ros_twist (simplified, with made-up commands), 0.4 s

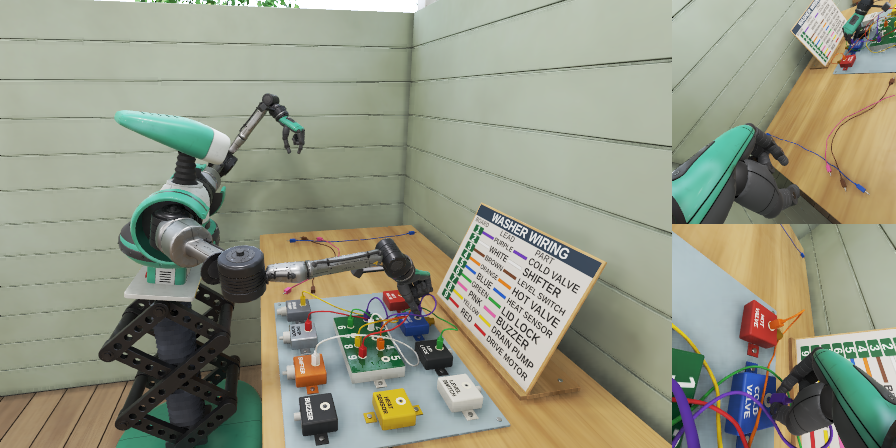R 672 -369 61, 32 -19 -93, 51 86 0, 3, tips 16 33 124, 16 57 126, 7 45 63, -10 43 56, -22 42 50. L 421 386 380, 0 -1 -100, -85 52 0, 16, tips 15 -25 124, 16 -68 125, 7 -43 74, -10 -40 65, -21 -39 60. Base. Camera 297 -1207 594, 17 93 -32, 98 -18 0

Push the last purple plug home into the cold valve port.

right_twist: {linear: {x: -0.002, y: -0.002, z: 0.046}, angular: {x: 0.21, y: 0.33, z: 0.00}}
right_gripper: {position: 0.007}
right_thumb: {thumb_x: -0.003, thumb_y: -0.023, thumb_z: 0.005}
right_index: {index_x: -0.003, index_y: 0.024, index_z: 0.006}
right_middle: {middle_x: 0.000, middle_y: 0.000, middle_z: 0.000}
right_ring: {ring_x: 0.000, ring_y: 0.000, ring_z: 0.000}
right_little: {little_x: 0.000, little_y: 0.000, little_z: 0.000}
left_twist: {linear: {x: 0.000, y: 0.000, z: 0.000}, angular: {x: 0.00, y: 0.00, z: 0.00}}
left_gripper: {position: 0.015}
left_thumb: {thumb_x: 0.000, thumb_y: 0.000, thumb_z: 0.000}
left_index: {index_x: 0.000, index_y: 0.000, index_z: 0.000}
left_middle: {middle_x: 0.000, middle_y: 0.000, middle_z: 0.000}
left_ring: {ring_x: 0.000, ring_y: 0.000, ring_z: 0.000}
left_little: {little_x: 0.000, little_y: 0.000, little_z: 0.000}
cmd_vel: {linear: {x: 0.000, y: 0.000}, angular: {z: 0.000}}
